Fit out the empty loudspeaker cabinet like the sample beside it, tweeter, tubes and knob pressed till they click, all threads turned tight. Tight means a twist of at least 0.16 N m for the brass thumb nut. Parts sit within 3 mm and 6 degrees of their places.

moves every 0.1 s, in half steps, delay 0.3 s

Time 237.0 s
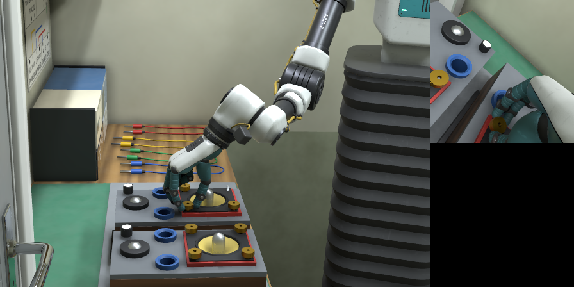C519 R490640556501600499400501499014t515532624i524562625m506561625r490542556l478542551e555593626

R501496504502398499500t501496500i500505500m500506500r500500502l501499502
R502496503500390500500t500496500r500501504l501498503
R503496500498392501500r500500505l501499505
R504496499498396501500t500499500
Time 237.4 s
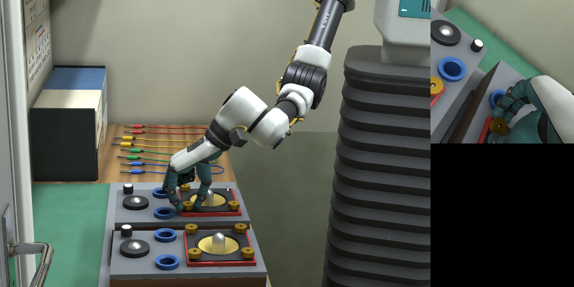C519 R490640556500600500401500483020t515529624i524565625m506564625r490541557l478541552e554596631

R504496499500400500500m501500501l500500503
R503496500500404500500r500500502l500499502
R503496500500406500500t500504500i500497500m500498500r500499504l500500503
R503496500499410498500t500505500i500496500m500495500
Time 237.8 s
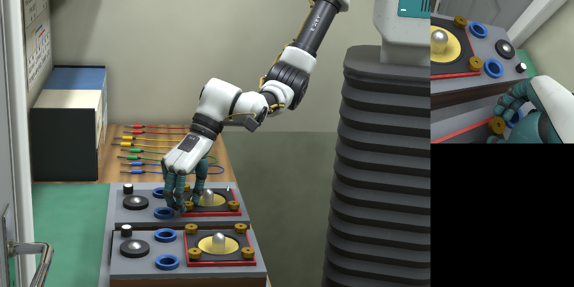C519 R490640556500600500448500415028t515525624i524568625m506568625r490541562l479540557e541598646

R501496502499410498500i500496500m500495500
R502496503499422498500t499504500i500496500m500495500
R506496501499456498500t499501500i500499500m500499500
R504496502500498500500t500507498i499497499m500497498r500500498l501500498
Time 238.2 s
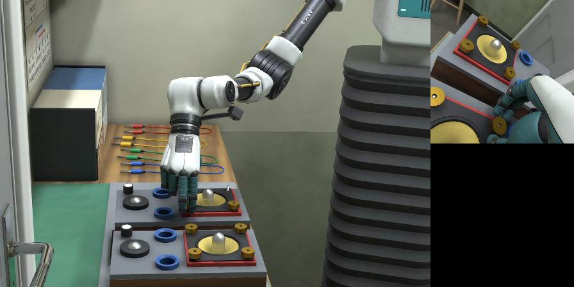C519 R490640556500600501513501401021t516529624i524565625m506565625r490540566l478539560e532589642

R504496502500542500500t501514495i499495498m500495497r500500497
R502496503500572500500t500513496l501500497
R503494500498586501500t501510497r500500497
R503494500498588501500t501510497i499495499m499494498r500500497l500500498
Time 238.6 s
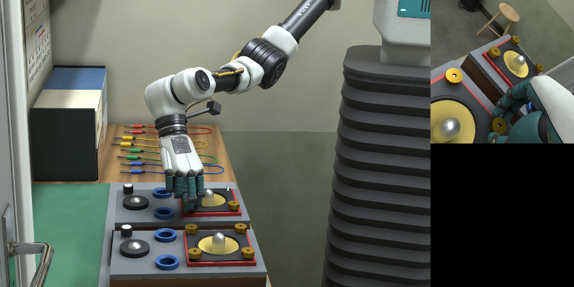C519 R490640556500600500536500407017t516530624i524563625m506563625r490540566l479539560e530585638

R503494500498588501500t502509498i499496499m499495499r500500497l500500498
R502496499500594500500t502511497i499495499m500494498r500500497l500500498
R500496500500600500500t502513496i499493498m500494498r500500497l500501498
R501496502500604500500i499494498l500501498
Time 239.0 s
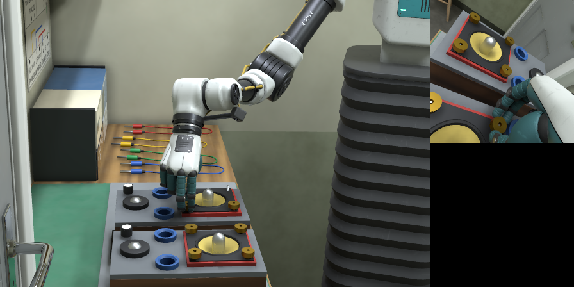C519 R490640556500600500480500402015t515532623i524562625m506562624r490540562l479540556e537596647

R501496502501608502500t502516496i499492498m500493498r500501498l500501498
R501496502501610502500r500501498l500501498
R500494503501608502500t502512496i499494498m500495498
R500496503501574502500t501505498i499498499m500498499r500499500l501500500
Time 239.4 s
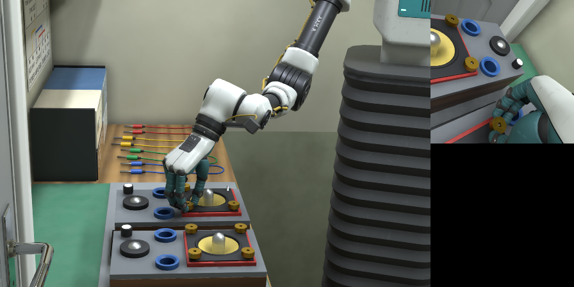C519 R490640556501600500421500439014t515532624i524562625m506561625r491540559l479540554e549600641

R500496503501528502500t500499500i500502500m500501500r500499501l500499501
R500496503500468500500t501498500i500504500m500503500
R501496504500418500500t501497500i500505500m500505500r500500501
R502496503500396500500
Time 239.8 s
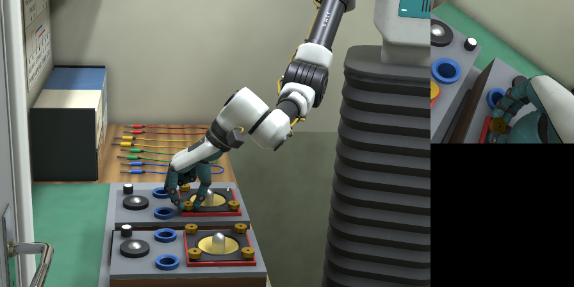C519 R490640556500600500400500505015t515531624i524561625m506561625r491540557l479541552e555593626

R503496500500392500500
R504496499500394500500t499499500m500502500r500500501l500500501
R504496499500398500500t499499500i500501500r500500503l501499503
R504496499500402500500t500498500i500502500m500502500r500500504l501499504
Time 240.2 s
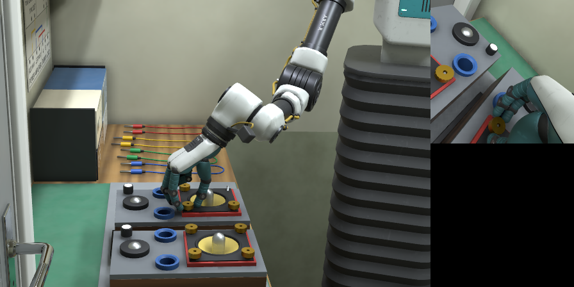C519 R490640556500600500412500452023t516528624i524566625m506566625r491540559l478540553e549599640

R503496500497406500500t500498500l501499504
R503496500499408498500t500504500i500497500m500496500r499501505l500500504
R503494500499410498500i500497500l500500503
R503496500499410498500
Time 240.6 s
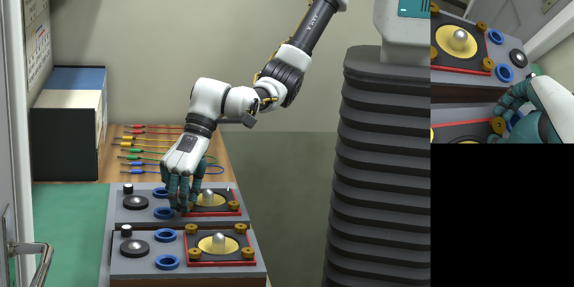C519 R490640556499600501467501406026t515526624i524567625m506568625r491540562l479539556e538596647

R503496500499428498500t500503500i500497500m500496500r500500501
R506494501499464498500t499498500
R504496502499506498500i500497501
R504496502500548500500t499503499i499501500
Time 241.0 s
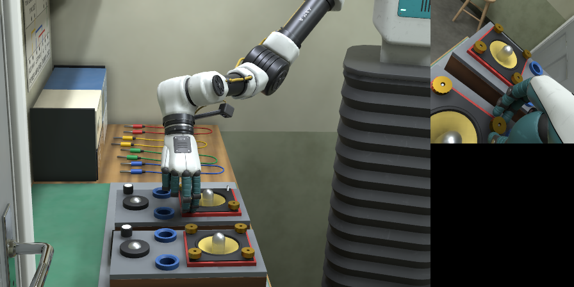C519 R490640556499600501530501405019t516530624i524565625m506564625r490540566l479539560e530585638

R502496503500574500500t500511497i499499499m500497498r500500498l500500498
R504496502498586501500t501517496i499496498m500494497r500500497
R503496500498588501500t502516495i499494498m499492496l501500497
R503496500498590501500t502514496i499493498m499492497r500500497
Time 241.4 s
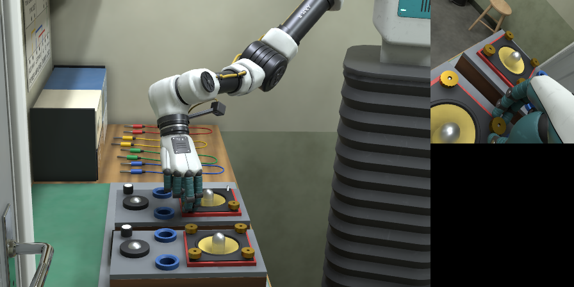C519 R490640556500600501516501401018t515529624i524563625m506562625r490540566l479539560e533591644

R502496499500594500500m499491497r500500497l501501497
R502496499500600500500i499493498m500492497
R500496500500606500500t502514496r500500497l500500498
R500496500501610502500l500500498
